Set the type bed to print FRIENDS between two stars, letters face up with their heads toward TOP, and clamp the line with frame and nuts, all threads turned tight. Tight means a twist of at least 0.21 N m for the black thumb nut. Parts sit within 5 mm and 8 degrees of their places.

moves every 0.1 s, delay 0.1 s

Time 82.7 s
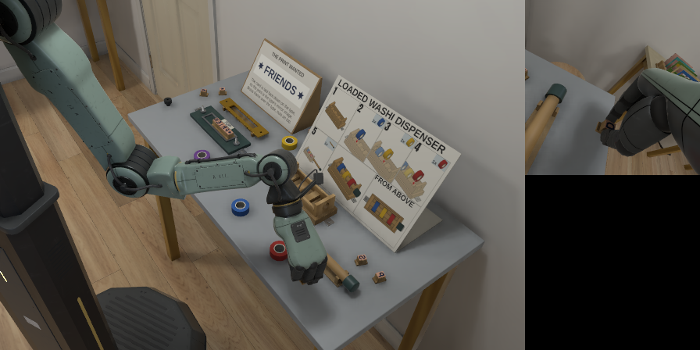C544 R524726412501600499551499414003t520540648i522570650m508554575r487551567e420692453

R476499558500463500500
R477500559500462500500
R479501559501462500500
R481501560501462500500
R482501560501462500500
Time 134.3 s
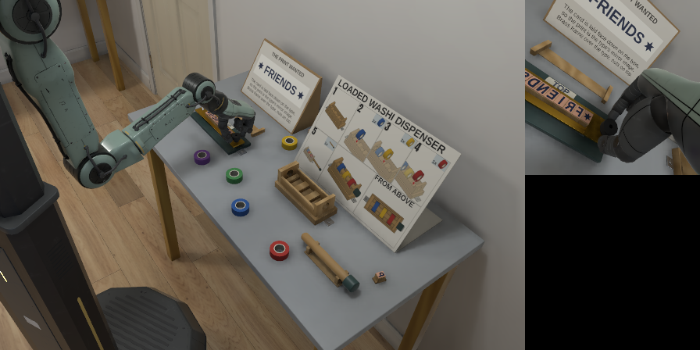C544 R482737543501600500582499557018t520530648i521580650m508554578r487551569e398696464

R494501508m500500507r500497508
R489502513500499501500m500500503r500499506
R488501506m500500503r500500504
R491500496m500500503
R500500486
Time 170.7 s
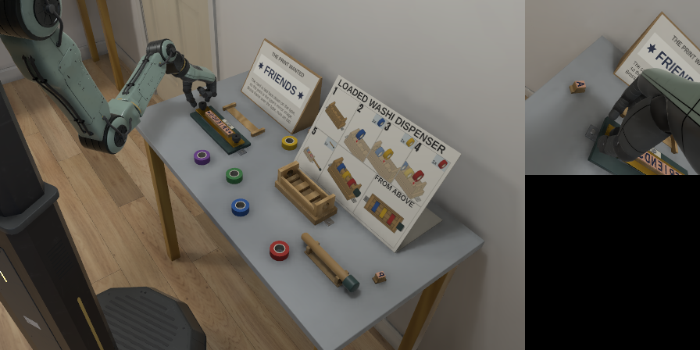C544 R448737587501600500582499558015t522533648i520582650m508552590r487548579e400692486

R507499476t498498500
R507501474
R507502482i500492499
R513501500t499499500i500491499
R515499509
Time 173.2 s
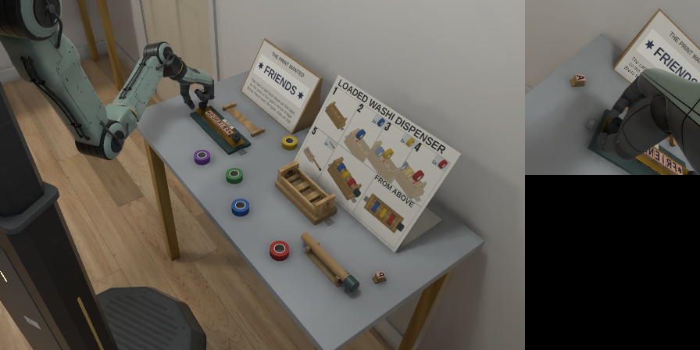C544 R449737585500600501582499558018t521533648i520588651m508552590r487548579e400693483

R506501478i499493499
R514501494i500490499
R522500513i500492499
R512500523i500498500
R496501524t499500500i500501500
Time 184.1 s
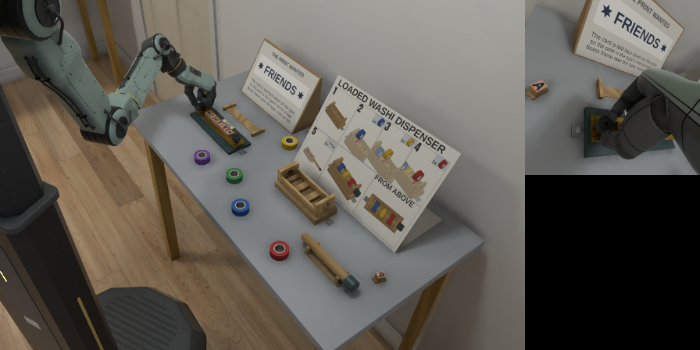C544 R453738584500600499599500510007t517538648i522574650m508554576r487552567e401689494

R500501501t502500500i501500500
Rt502499500i500500499
Rt503497500i500503500
Rt503492500i498508500m500499504r500498504
Rt503491501i497508501m500500507r500497507
Ri498505500m500500507r500497508
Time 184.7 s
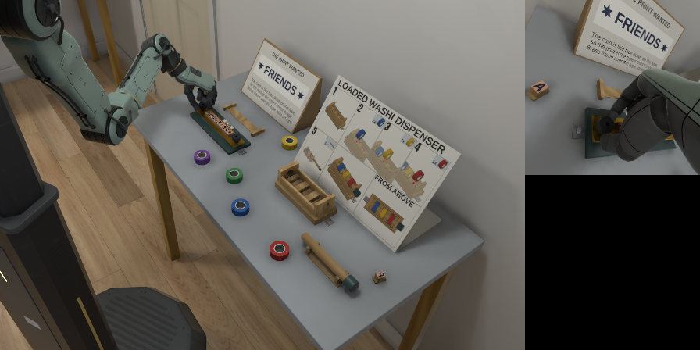C544 R453738584500600499599500510016t519532648i522580650m508553578r487550570e401689495

R500497500t500498501m500500507r500499507
R499487499m500500503r500500505
R498476496t499499500i499502500m500500503
R495466489500500500500t500497500i499504500m500500503r500500502
R492460483
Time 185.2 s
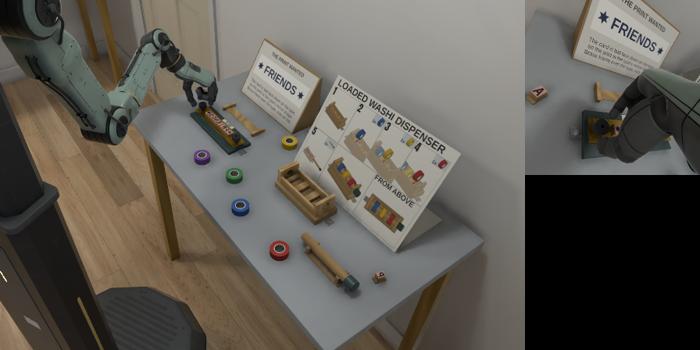C544 R452730583500600499600500510023t520527649i520585650m508553586r487548579e400689494

R491459480
R491463479t500499500i500501500m500500501
R493472483
R496482489
R498492495
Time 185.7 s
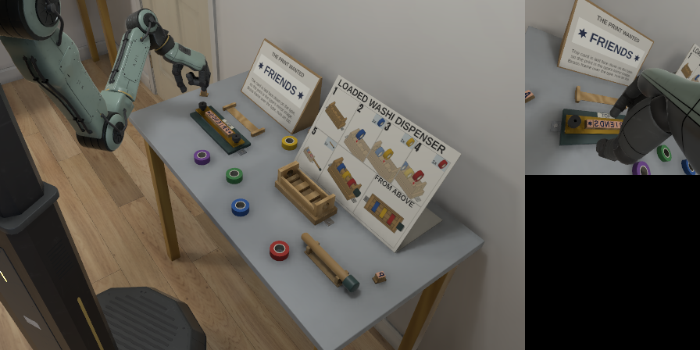C544 R447711573500600500599500510027t520525649i520588650m508553589r487548580e399691490

hold
hold
hold
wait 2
R501499500
hold
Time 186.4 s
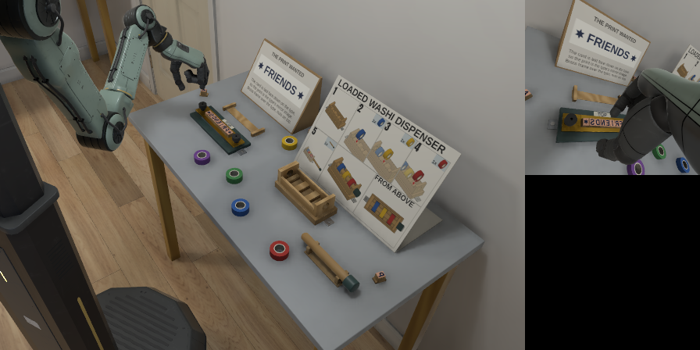C544 R447710572500600499600500510027t520524649i520588650m508553589r487548580e399691491

hold
hold
hold
hold
hold
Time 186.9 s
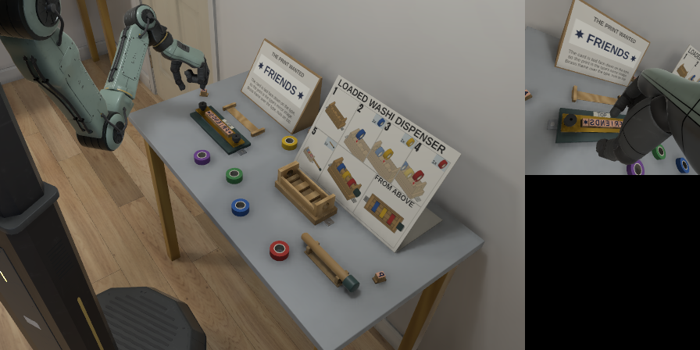C544 R447710573500600499600500510027t520524649i520588650m508553589r487548580e399691491

hold
hold
hold
hold
hold
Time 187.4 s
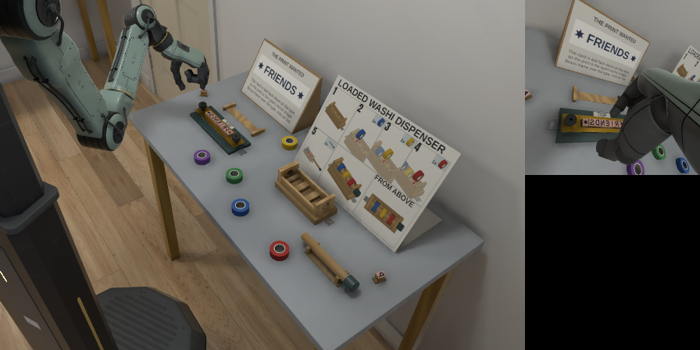C544 R447710573500600499600500510027t520524649i520588650m508553589r487548580e399691491

done
